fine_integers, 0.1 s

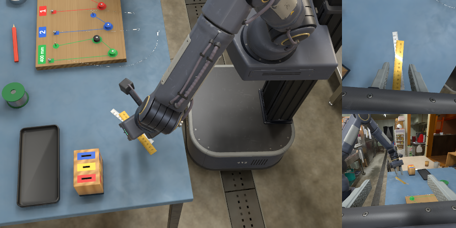R 448 -111 301, -1 100 -7, 100 2 5, 110. L 441 399 59, 26 -36 -90, -81 -59 0, 37. Camera 397 839 942, -5 -46 -88, -100 4 3
44808,-11131,30062,-12269,-13020,-11984,11000,44058,39891,5850,25578,-13074,6018,3695

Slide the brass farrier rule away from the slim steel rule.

44824,-11139,30053,-12264,-13025,-11992,11000,44357,39465,5079,25579,-13071,6009,3695
